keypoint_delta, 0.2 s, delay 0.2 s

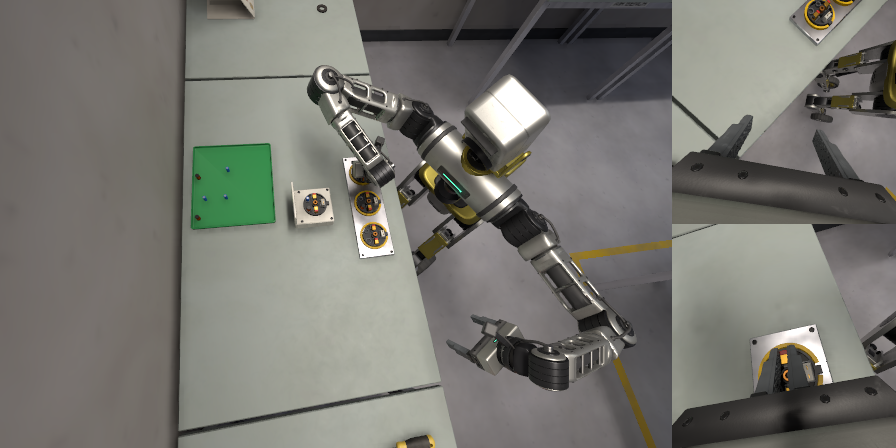R 187 908 559, -10 78 62, 99 0 15, 11. L 404 776 12, -27 91 32, 77 0 64, 84. Base. Camera 953, 10 93 34, 99 -10 0

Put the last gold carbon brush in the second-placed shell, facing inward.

R500504500511501501490501498 L500500500 B500500500
